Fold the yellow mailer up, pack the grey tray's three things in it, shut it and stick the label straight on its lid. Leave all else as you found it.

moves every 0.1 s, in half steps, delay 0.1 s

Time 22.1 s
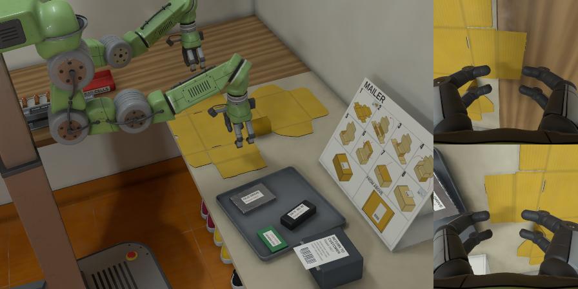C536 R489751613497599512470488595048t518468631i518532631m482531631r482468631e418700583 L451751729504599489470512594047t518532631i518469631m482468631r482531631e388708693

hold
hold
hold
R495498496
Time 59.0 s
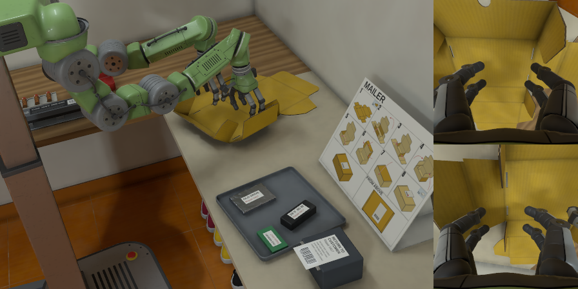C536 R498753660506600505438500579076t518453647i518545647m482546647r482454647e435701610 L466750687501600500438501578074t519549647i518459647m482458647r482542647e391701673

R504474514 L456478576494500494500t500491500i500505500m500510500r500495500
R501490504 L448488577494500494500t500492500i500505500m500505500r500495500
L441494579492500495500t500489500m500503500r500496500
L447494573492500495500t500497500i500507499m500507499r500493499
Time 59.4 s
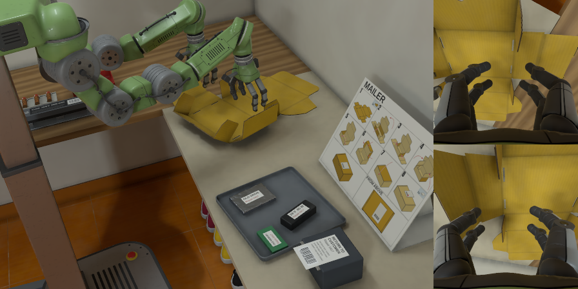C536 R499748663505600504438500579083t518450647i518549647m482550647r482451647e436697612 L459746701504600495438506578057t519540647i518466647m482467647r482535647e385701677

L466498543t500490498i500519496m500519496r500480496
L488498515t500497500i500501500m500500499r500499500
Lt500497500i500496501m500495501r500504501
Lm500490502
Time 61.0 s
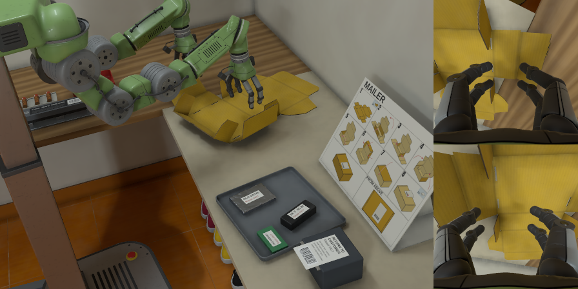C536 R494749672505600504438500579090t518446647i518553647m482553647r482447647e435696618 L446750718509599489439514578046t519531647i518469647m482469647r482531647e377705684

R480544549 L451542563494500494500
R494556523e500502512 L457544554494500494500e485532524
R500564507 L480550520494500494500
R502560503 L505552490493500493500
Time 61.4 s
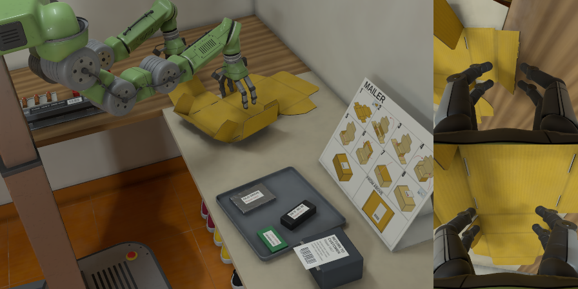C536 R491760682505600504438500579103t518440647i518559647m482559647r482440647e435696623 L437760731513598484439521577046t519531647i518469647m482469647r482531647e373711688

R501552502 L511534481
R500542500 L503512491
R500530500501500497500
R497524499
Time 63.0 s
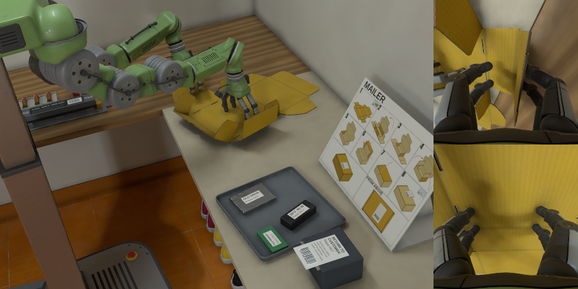C536 R491775683505600504438500578105t519439646i518560646m482559647r482440647e437697625 L448763716522594473442534574047t519532647i518469647m482469647r482532647e375712685

L525460469t500498500
L526462466
L528466463t500497500r500497499
Rt499502501 L530472461
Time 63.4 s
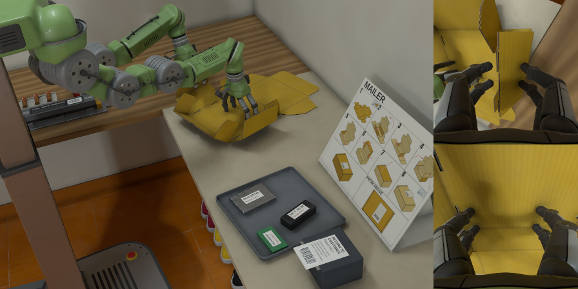C536 R491775683505600505438499578105t519440646i518560647m482559647r482440647e437697625 L453755710522594473442534574047t519532647i518469647m482469647r482533647e377708683

L533480459r500496499
L533486459499500498500t500498499
L533490462496500498500
L529496464
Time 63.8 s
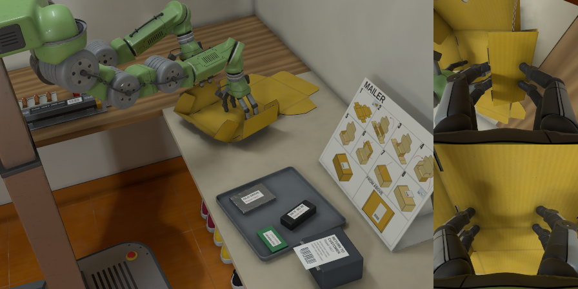C536 R491775683505600505438499578105t519440646i518560647m482559647r482440647e437697625 L459750702522594474442534574045t519530646i518469647m482469647r482531646e380706681

Rt499502501 L519502478t499500500
L509506492t500501501r500498501
Lt500502501
Lm500502499
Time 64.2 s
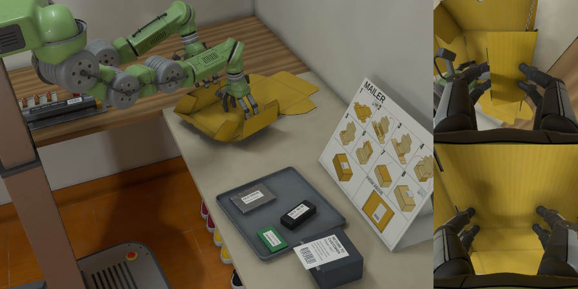C536 R491775683505600504438500578105t518440646i518561647m482559647r482440647e437697625 L462749698522594473442535574046t518530646i518468647m482468647r482530646e381706681

Rt499502501i500499501 Li500502500r500499501
L497506507500502500500m500503499
L475494535510500508500
L453480564520500516500t500496500i500501500m500501500r500497501
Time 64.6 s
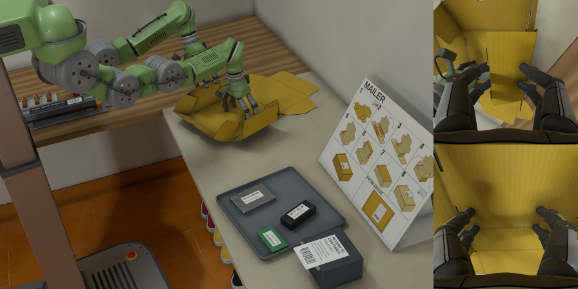C536 R491775683505600504438500579105t518440647i518560647m482559647r482440647e437697625 L461749699522594474442534574046t518531647i518469647m482469646r482530646e381705681

L450458566522500519500t500491499m500499500r500492500
L465444556520500516500t500487500i500499500r500500499
L510448548519500507500t500496499i500503499m500502500r500498499
L555462548521500499500t500492497i500518496m500518497r500485496
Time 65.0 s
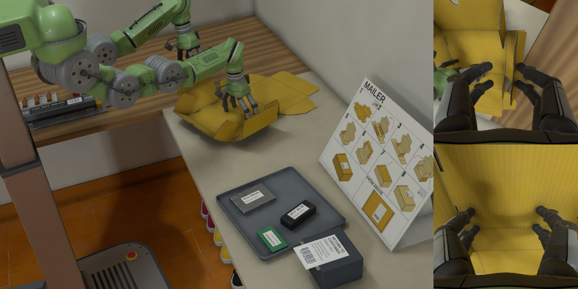C536 R491775683505600504438500579105t518440647i518560647m482559647r482440647e437697625 L452739712512599488439516578036t518521647i518469647m482469646r482526646e383698683

Ri500499501 L584484548520498494500t500498500i500502500m500501500r500498500
L594504549521498491500t500497501i500504501m500504501r500495501
L594532542521498491500t500499502i500501502m500502502r500499502
Ri500498501 L591552534521498491500t500498501m500507501r500497501
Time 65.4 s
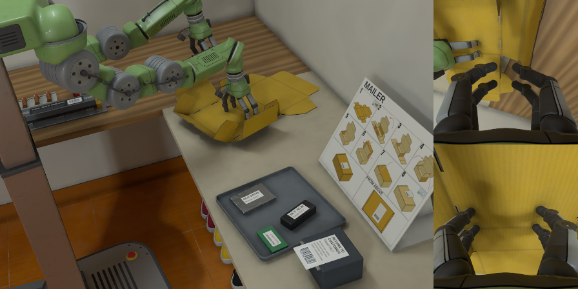C536 R491775683505600504438500578105t518440647i518560647m482559647r482440647e437697625 L467737721514599500439509579026t518518646i518476646m482475646r482521646e393697687

L587564527519498492500t500498500i500505500m500505500r500496500
L581564521517500494500i500506500m500506500
L552544514513500494500t500491497i500512496m500512496r500488496
Lt500500499i500502500m500503500r500499500
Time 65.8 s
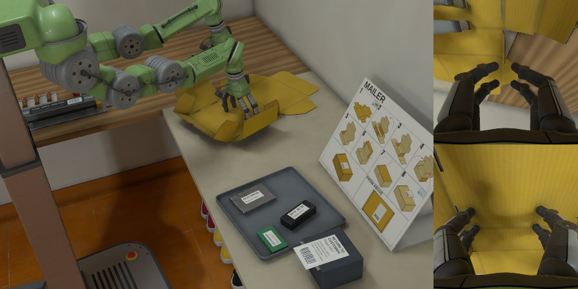C536 R491775683505600504438500578105t519440647i518560647m482559647r482440647e437697625 L487750727518597513439501579018t518516647i518482647m482482647r482517646e406698689

Ri500498501 Lt500501500i500500501
Rt498502501 Li500497502
Lt500502501
L503502501m500499500
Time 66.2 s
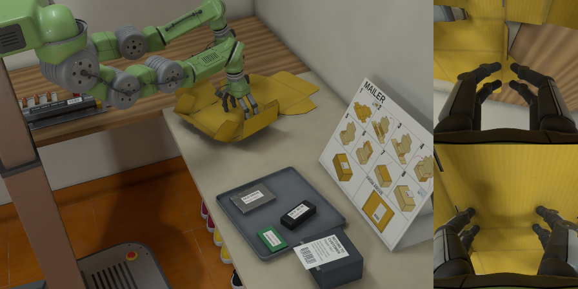C536 R491775683505600504438500579105t518440647i518560647m482559647r482440647e437697625 L487750728520597515438500579015t518515646i518484647m482485647r482515646e405699688

L504514502
L507536503
L508554505498500501500
L508560505
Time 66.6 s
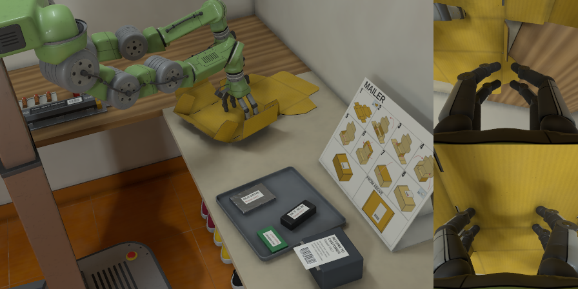C536 R491775683505600504438500579105t518440647i518560646m482559647r482440647e437697625 L488755728520597515438500579016t518516647i518484647m482484647r482516646e406700689

L507546503t500495500i500506500m500505500r500496500
L503522501
Ri500498501 Lt500495500i500506500m500505500r500495500
Lt500495500i500506500m500505500r500495500
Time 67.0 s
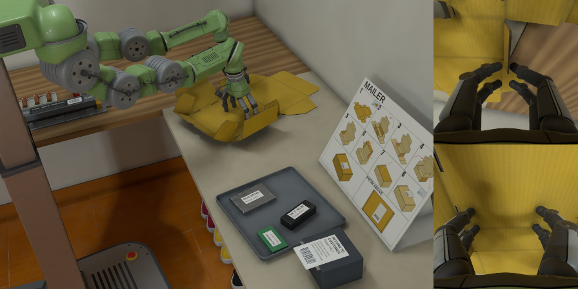C536 R491775683505600504438500579105t518440647i518560646m482559647r482440647e437697625 L489763729519597515438500579007t518512647i518488647m482488647r482513646e406701689

Rt499503501 Lt500495500i500506500m500505500r500495500
Rt499503500 Lt500495500i500506500m500505500r500495500
L500500500t500500499i500501499m500505500r500495500
L498496497t500495497i500509496m500506497r500494497
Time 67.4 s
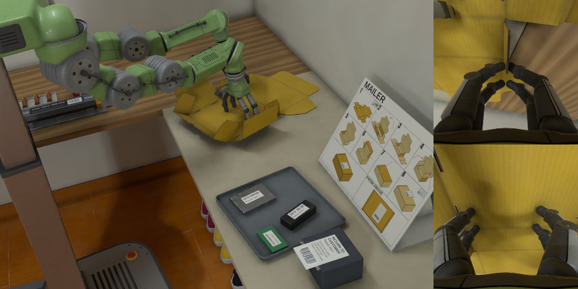C536 R491775683505600504438500579105t518440647i518560646m482559647r482440647e437697625 L489762729519597515438500579000t518508647i518492648m482493647r482508647e406701689

L493490493t500485493i500522488m500519490r500482490
Re491524494 L485484488t500477487i500533479m500530480r500471481e495500496
L479480483t500475486i500535477m500532478r500469479
L473478477
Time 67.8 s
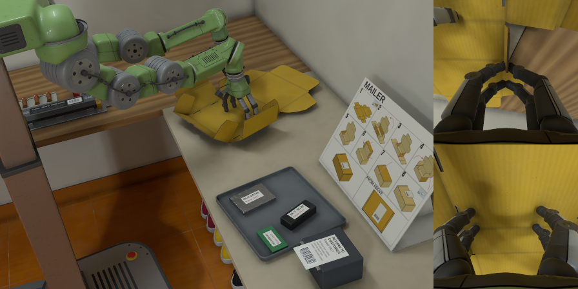C536 R491775683505600504438500579105t518440646i518561646m482559647r482440647e437698625 L487760727519597515438500579000t518507646i518494647m482495646r482505645e403703687

Ri500497502 L469480475502500499500
Rt499502502 L465484472504500495500
Ri500496502 L464490471512500485500i500535476
L463494469523500473500
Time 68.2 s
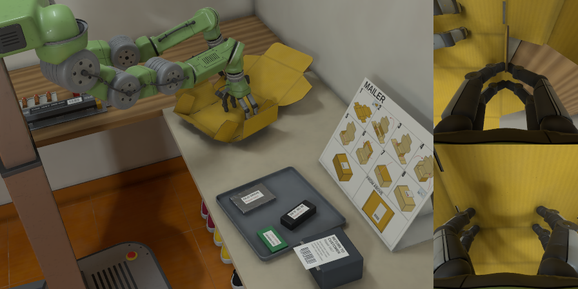C536 R491775683505600504438500578105t518440646i518561646m482559647r482440647e437698625 L480756722524596518438501579000t518506646i518494647m482495645r482505645e393709681

Rt499502501 L460498469529500464500
L459502467531498460500
L469504475525500469500
L484504487513500484500
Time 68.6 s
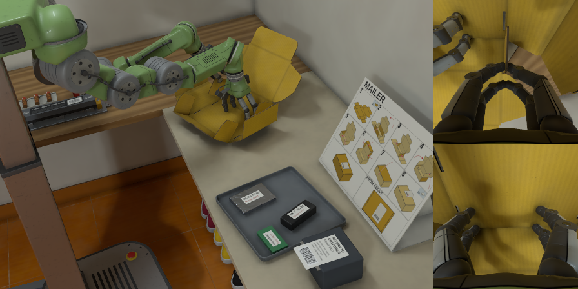C536 R491775683505600504438500578105t518440647i518560647m482559647r482440647e437698625 L473755716547580537438501578000t518506646i518494647m482495645r482505645e371723670

hold
hold
hold
Rt499503500 L492506491500500500500
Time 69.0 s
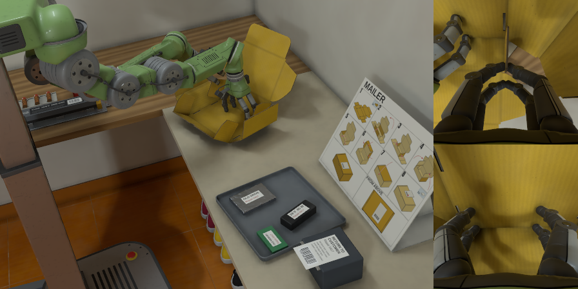C536 R491775683505600504438500578105t518440647i518560647m482559647r482440647e437698625 L472755715551576540438501578000t518506646i518494647m482495645r482505645e369724670

L483510485503500498500
L477514479503500498500
R494520494t500504501i500495501m500498500r500502500 L478518481502500499500
R489484490503500493500t500509500i500491500m500492500r500508500 L485514488
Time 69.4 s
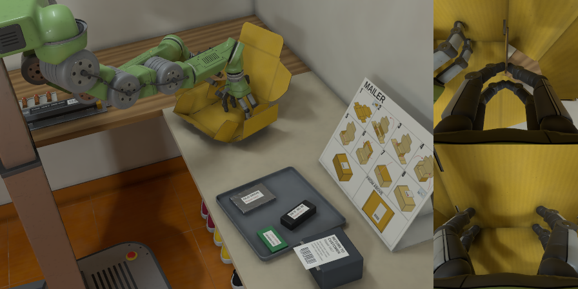C536 R491775683505600504438499578105t518440646i518561647m482559647r482440647e437699625 L469756713553574541438501578000t518506646i518494647m482495645r482505645e363726667

R483440485505500492500t500512500i500488500m500489500r500511500
R483406478508500490500t500509500i500489500m500489500r500511500
R480402473506500491500t500506500i500488500m500488500r500512500 L492510495
R478410466505500492500t500504500i500488500m500488500r500512500 L487516492498500504500
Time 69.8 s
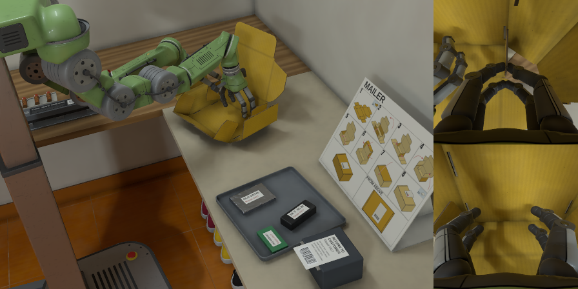C536 R489764681509599507438500578083t518451646i518550647m482550647r482450647e431703619 L469756712553574541438501578000t518506646i518494647m482495645r482505645e362726667

R482416464504500495500t500504500i500488500m500488500r500512500 L485520488495500508500
R486436452504500495500t500506500i500488500m500488500r500512500 L488522489495500508500
R490456440504500495500t500508500i500488500m500488500r500512500 L491522494495500508500
R489476431502500496500t500509500i500488500m500488500r500512500 L492522495t501477486i499534477
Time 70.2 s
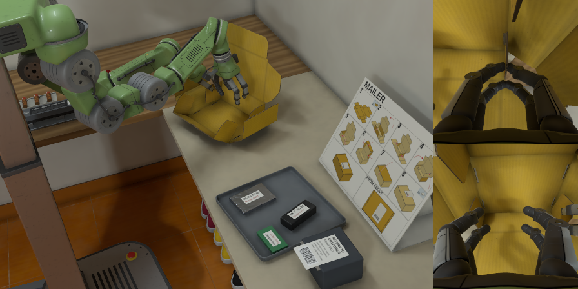C536 R486747673514598511438500578065t518456647i518537647m482536647r482463647e425704612 L467758710551576540438501578000t518506646i518494647m482495645r482505645e361726667

R492488429502500496500t500512500i500488500m500488500r500512500 L494522494496500505500
R494496428502500496500t500512500i500487500m500488500r500513500 L495520496496500505500
R495498429502500496500t500512500i500494500m500494500r500506500
R493498431502500496500t500512500i500494500m500494500r500506500
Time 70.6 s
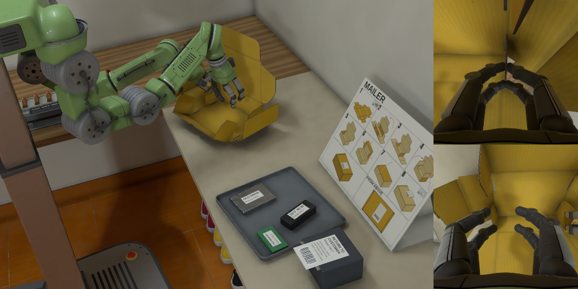C536 R484744657518597515438500578034t518471647i518521647m482521647r482479647e417709598 L465760709549578538438501578000t518506646i518494646m482495645r482505645e361726667

R492496436502500496500t500504499i500493498m500493498r500507498 Li499534477
R495498460t500512495i500478491m500478491r500522491 Li499534477
R498500487t500504500i500499500m500499500r500501500 Li499534477
Rt500506499i500494498m500494498r500506498 L499512503i499534477
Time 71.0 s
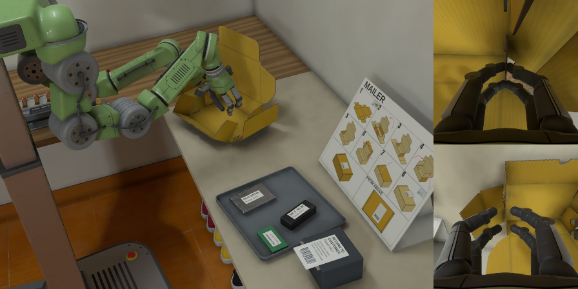C536 R483743646521596517438500578016t518480645i518512645m482512645r482488645e413712593 L465760709549579538438501578000t518506646i518494646m482495645r482505645e362726667

Rt500511497i500489495m500488495r500512495 Li499534477
R500500500t500499501i500507502m500507502r500493502 Li499534477
Li498534477
Li498534477
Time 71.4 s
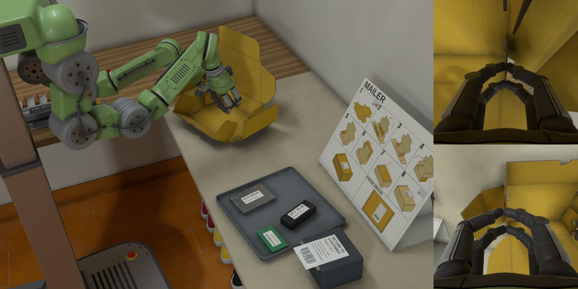C536 R483743646520597516438500578003t518488644i518507643m482509644r482491644e414712593 L465759709549579538438501578000t518506646i518494646m482495645r482505645e362726667

R502502499 Li498534477
Li498534477
Li498534477
Li498534477
